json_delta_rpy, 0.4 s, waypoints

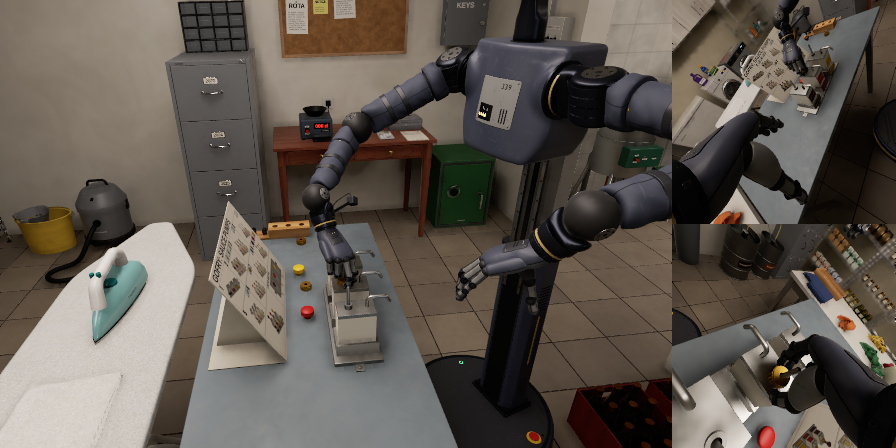R 530 -35 149, 0 0 -100, -10 99 0, 39, tips 15 20 124, 24 74 126, 6 74 125, -10 40 66, -21 39 60. L 419 380 327, 0 0 -100, -57 82 0, 96, tips 15 12 123, 21 -106 124, 4 -106 125, -13 -107 122, -28 -104 102. Base. Camera 934 839 807, -36 -81 -46, -91 41 -2

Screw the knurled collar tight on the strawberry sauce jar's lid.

{"right": {"position": {"x": 0.5, "y": 0.9, "z": 0.5}, "rotation": {"roll": 0.1, "pitch": -0.1, "yaw": 22.3}, "thumb": {"thumb_x": -0.6, "thumb_y": -0.7, "thumb_z": 0.0}, "index": {"index_x": 0.0, "index_y": 0.1, "index_z": 0.0}, "middle": {"middle_x": 0.0, "middle_y": -0.2, "middle_z": 0.0}, "ring": {"ring_x": 0.0, "ring_y": 0.1, "ring_z": 0.2}, "little": {"little_x": 0.3, "little_y": 0.0, "little_z": 0.0}}, "left": {"position": {"x": 0.2, "y": 0.8, "z": 0.1}}, "base": {"forward": 0.2, "left": 0.0, "turn_left": 0.0}}
